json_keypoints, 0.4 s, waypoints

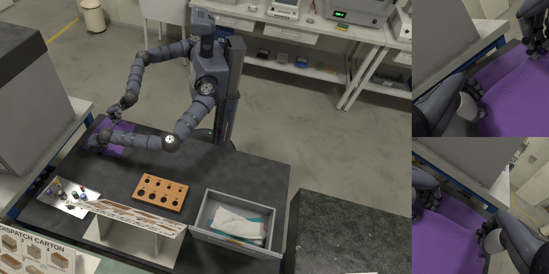R 589 132 849, 10 11 -99, 91 -41 4, 0, tips 12 43 120, 21 43 123, 2 50 125, -11 44 119, -28 49 109. L 662 271 816, -4 -12 -99, -84 53 -3, 25, tips 15 -21 125, 21 -62 125, 4 -61 126, -13 -64 121, -28 -63 109. Base. Camera 332 1229 2005, -16 -61 -77, -98 18 6
{"right": {"points": [577.6, 119.1, 968.2, 580.1, 136.3, 849.0, 598.3, 128.0, 849.9], "thumb": [12.1, 43.0, 120.3], "index": [20.9, 43.3, 123.1], "middle": [1.5, 50.0, 125.1], "ring": [-11.3, 43.7, 119.2], "little": [-27.7, 49.4, 109.5]}, "left": {"points": [666.3, 285.9, 935.4, 642.4, 283.3, 815.7, 680.7, 259.2, 817.1], "thumb": [15.4, -21.4, 125.1], "index": [21.4, -62.4, 125.3], "middle": [3.8, -60.9, 125.7], "ring": [-12.6, -63.9, 121.3], "little": [-28.1, -63.5, 109.4]}, "base": [0.0, 0.0, 0.000]}

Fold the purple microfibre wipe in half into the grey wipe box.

{"right": {"points": [578.5, 119.1, 967.7, 580.9, 136.4, 848.5, 599.1, 128.1, 849.4], "thumb": [19.9, 74.6, 101.2], "index": [17.7, 24.0, 111.5], "middle": [5.6, 36.8, 117.7], "ring": [-11.4, 44.4, 119.0], "little": [-27.7, 49.8, 109.0]}, "left": {"points": [666.7, 285.6, 933.1, 646.9, 280.4, 813.5, 677.3, 261.1, 814.7], "thumb": [14.6, -23.2, 124.7], "index": [21.4, -54.4, 125.4], "middle": [3.8, -52.7, 125.3], "ring": [-12.6, -57.4, 121.3], "little": [-27.6, -53.8, 109.4]}}
